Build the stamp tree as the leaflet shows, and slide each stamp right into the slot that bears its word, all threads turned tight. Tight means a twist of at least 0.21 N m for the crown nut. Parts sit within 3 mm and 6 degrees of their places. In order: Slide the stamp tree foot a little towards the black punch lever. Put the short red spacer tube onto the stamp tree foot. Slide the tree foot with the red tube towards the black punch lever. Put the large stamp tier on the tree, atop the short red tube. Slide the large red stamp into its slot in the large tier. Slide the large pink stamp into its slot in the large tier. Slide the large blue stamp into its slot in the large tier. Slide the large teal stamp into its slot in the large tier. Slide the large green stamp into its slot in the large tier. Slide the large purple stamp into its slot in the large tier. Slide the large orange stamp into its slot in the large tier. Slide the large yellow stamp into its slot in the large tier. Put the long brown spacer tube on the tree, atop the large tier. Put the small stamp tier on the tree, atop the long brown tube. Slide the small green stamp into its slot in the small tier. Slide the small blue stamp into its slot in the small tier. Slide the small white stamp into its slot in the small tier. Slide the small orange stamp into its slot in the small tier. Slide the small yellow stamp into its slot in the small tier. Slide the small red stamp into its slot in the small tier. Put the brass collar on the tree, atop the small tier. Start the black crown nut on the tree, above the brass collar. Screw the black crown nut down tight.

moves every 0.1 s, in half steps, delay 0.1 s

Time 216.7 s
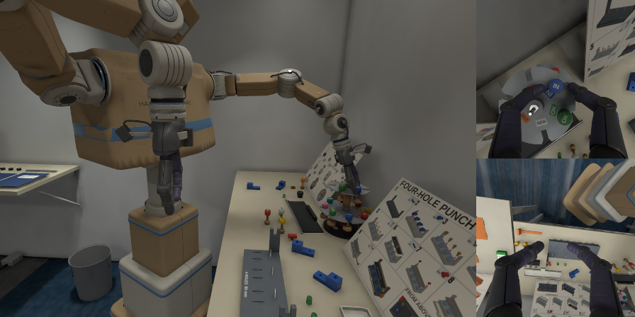C515 R470548358500600500497500600038t500473646i500527647e423461337 L604580459533592478445500417038t500528646i500473646e548490511

Li500501500
L497494500
L496482502500498500500
L490466502501496501500
L471446511505484507500
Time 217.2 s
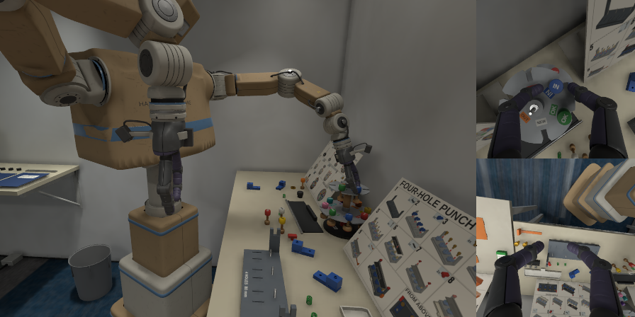C515 R470548358500600500497500600038t500473646i500527647e423461337 L604579459533592479445500416039t500528646i500472646e547489512

L447438519506468514500
L418470530509450522500
L397514538511436529500
L390542543508430532500
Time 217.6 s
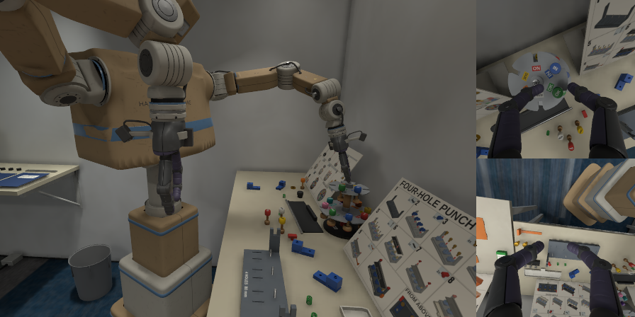C515 R470548358500600500497500600038t500473646i500527647e423461337 L591571464526596491470499405039t500528646i500473646e547483513

L390554543504430534500
L390558546500430535500
L392558547496432534500
L392562547491432533500e495548561
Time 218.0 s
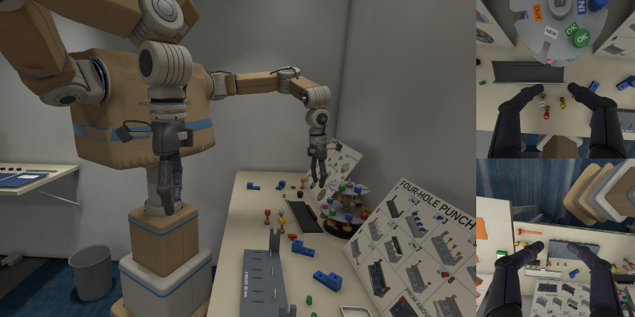C515 R470549358500600500497500600038t500473646i500527647e423461337 L571581472508600501514500401039t500528646i500473646e547488517

L396566545489434530500e492550571
L410570539488444525500e486550566
L424574533487454520500
L454558520491472513500
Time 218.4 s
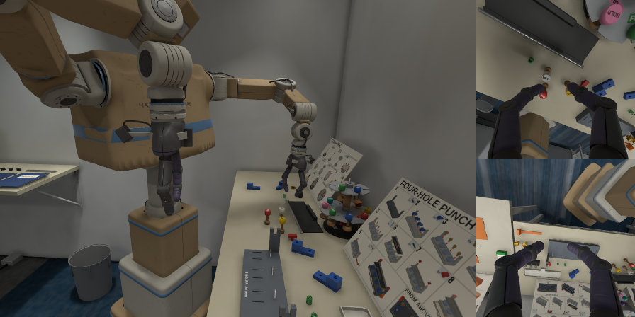C515 R470548358500600500497500600038t500473646i500527647e422462337 L550595481489599493557500417039t500528646i500473646e546498531

L479538511496488504500
L493518502499496501500
L494506500
hold
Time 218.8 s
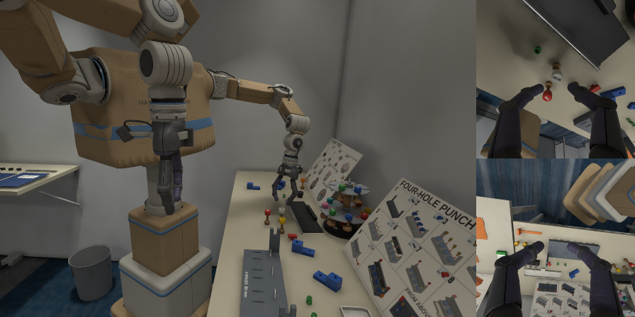C515 R470548358500600500497500600038t500473646i500527647e423461337 L544604484484598487567501426039t500528646i500473646e544504536

L497498500
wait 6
L499496499
hold
hold
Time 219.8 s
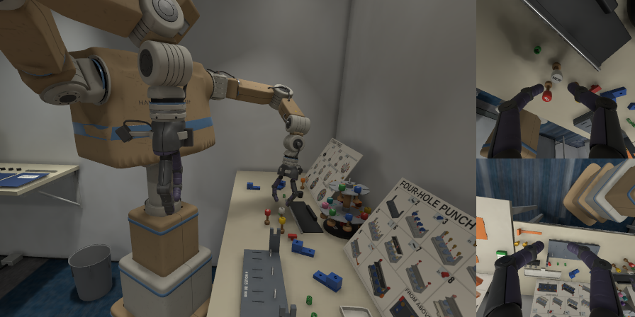C515 R470548358500600500497500600038t500473646i500527647e423461337 L544604483484598487567501426039t500528646i500473646e544504536

hold
L499518499499500499500
L498536496
L500540497
L500532497
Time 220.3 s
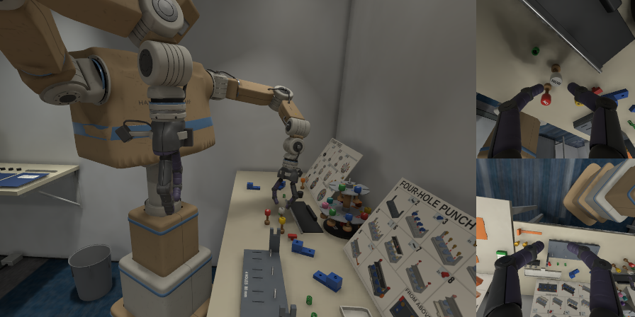C515 R470548358500600500497500600038t500473646i500527647e423461337 L544608483484598486567500426039t500528646i500473646e544506535

L499518499499500499500
L497506500
hold
hold
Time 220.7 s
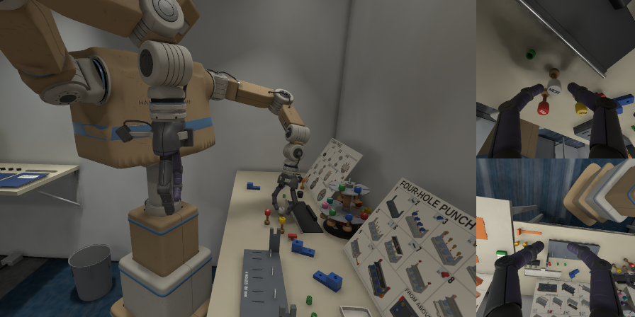C515 R470548358500600500497500600038t500473646i500527647e423461337 L545613482485598486567500425039t500528646i500473646e544509533

hold
Lt500496500i500504500
hold
Lt500496500i500504500
Lt500496500i500504500
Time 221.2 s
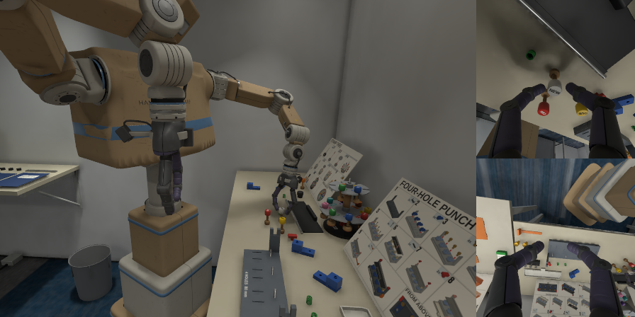C515 R470548358500600500497500600038t500473646i500527647e423461337 L545613482485598486567500426031t500524646i500476646e544509533

Lt500496500i500504500
Lt500496500i500504500
Lt500496500i500504500
Lt500496500i500504500
Lt500498500i500499500
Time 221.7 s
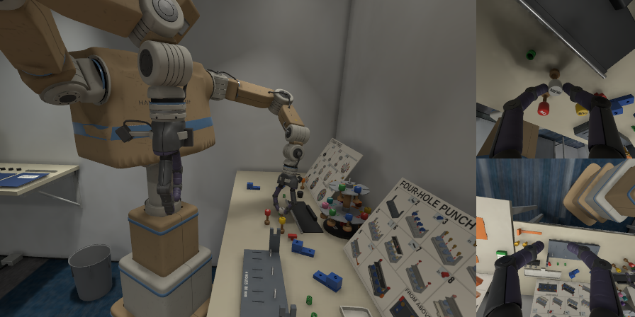C515 R470548358500600500497500600038t500473646i500527647e423461337 L545613482485598486567500426022t500519646i500481646e544509533

Lt500497499i500506498
Lt500492497i500514495
Lt500488495i500520492
L500490500i500518493
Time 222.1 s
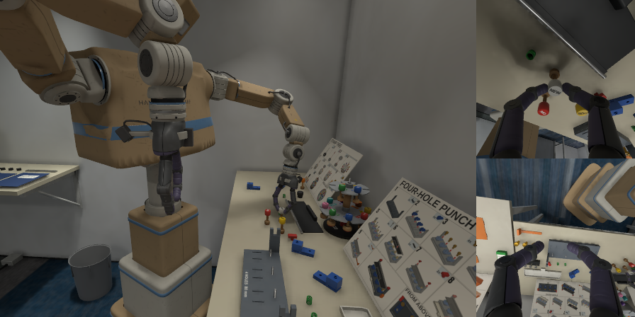C515 R470548358500600500497500600038t500473646i500527647e423461337 L545613482485598486567500426020t500518646i500482646e544509533

L501478501500498500500t500487495i500518493
L511456500500488500500
L528432499501474501500
L551418495501456501500t500488495
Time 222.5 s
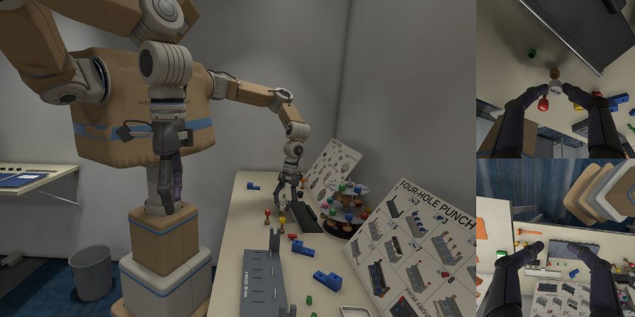C515 R470548358500600500497500600038t500473646i500527647e423461337 L547607482486598485571499430018t500517645i500482646e544505536

L571410494500438500500
L582414494500428500500
L589416492500424500500
L589420492500424500500e511464483
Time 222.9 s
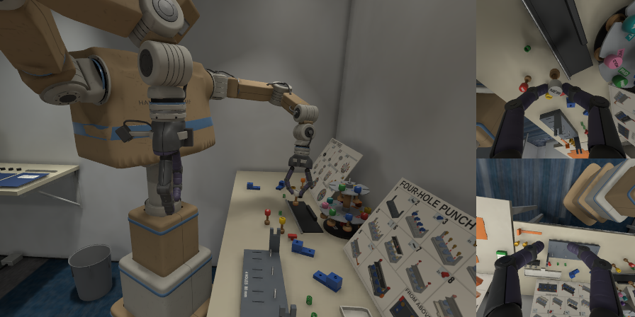C515 R470548358500600500497500600038t500473646i500527647e423461337 L563590481494598480595500469018t500517645i500482646e543498539

L580430492500430500500
L562450495500446500500
L541472497501462499500
L521488498501480499500
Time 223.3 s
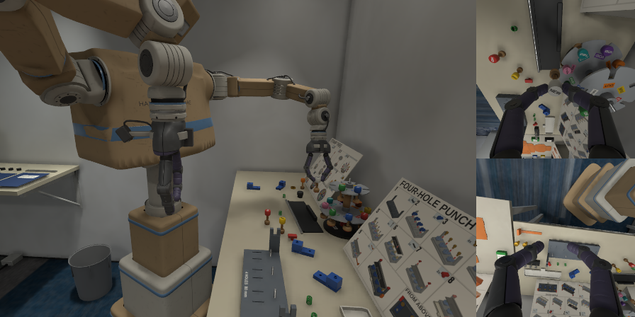C515 R470548358500600500497500600038t500473646i500527647e423461337 L579577480503598479599500514018t500517645i500482646e545493535

L507494498501492499500
hold
L497498500
hold
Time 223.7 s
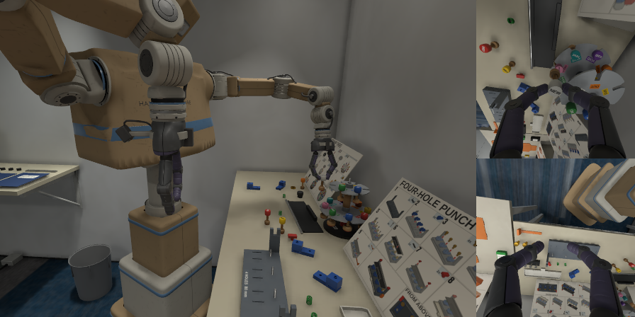C515 R470548358500600500497500600038t500473646i500527647e423461337 L581577480504598480598500520018t500517645i500482646e545493534

L497498500500500500500
L497496500
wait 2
L512504492
L529510486
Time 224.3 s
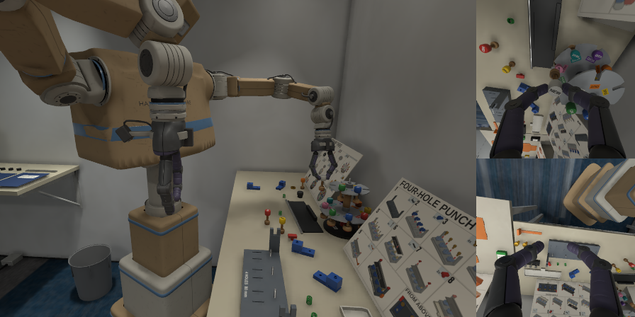C515 R470548358500600500497500600038t500473646i500527647e423461337 L581577480504598480598500520018t500517645i500482646e545493534

L535508483
L532502486
L528502490
L521504492
